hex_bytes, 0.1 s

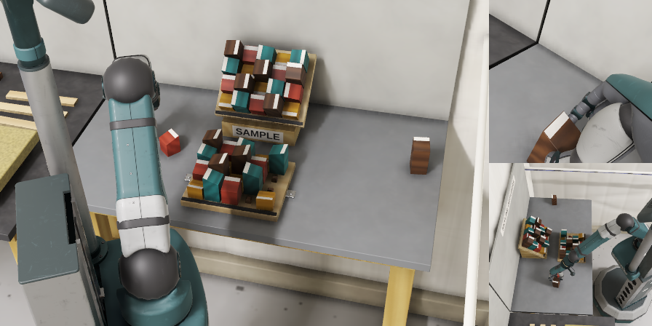R -323 1189 1518, -28 96 7, 24 0 97, 24, tips 15 19 124, 16 72 125, 7 44 69. Base. Camera 1270, -3 66 75, 100 4 0

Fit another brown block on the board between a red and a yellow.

80B7F980182173C6F8E88800800800800800800800800800800800800
